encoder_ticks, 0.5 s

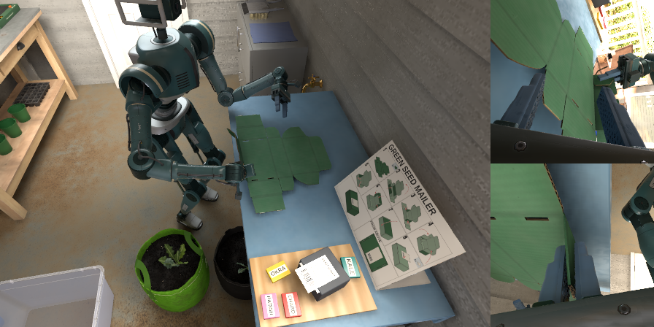R joints 62 58 -72 85 116 -71 -107, 478 -242 63, -5 64 -76, -86 -42 -30, 7. L joints 27 -8 18 97 55 -102 173, 524 104 137, 32 -88 -35, -43 -47 77, 56. Torso joints 430. Base. Camera 750 -924 975, -24 61 -76, 93 37 0
2755,2713,1224,3010,3371,1242,835,7,2352,1953,2258,3155,2674,888,4014,56,430,0,0,2048

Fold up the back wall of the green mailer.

2766,2712,1229,3003,3375,1227,838,0,2254,1962,2179,3148,2696,1042,3884,69,430,0,0,2048
